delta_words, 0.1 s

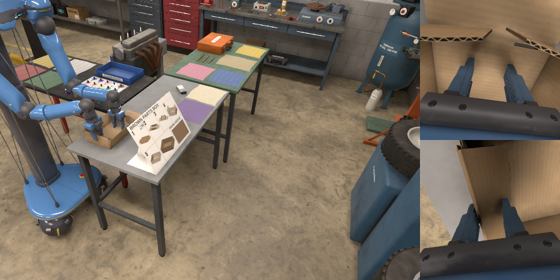R -597 1031 1277, 4 99 10, 39 -11 92, 38. L -525 1078 1441, 0 100 0, 92 0 -39, 50. Base. Camera 1093, 4 62 78, 100 -6 0

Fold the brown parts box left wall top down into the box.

R down 9 near 1 tipnear 3 tipleft 1 close 10 L left 1 down 7 tipaway 0 open 1 B500500500
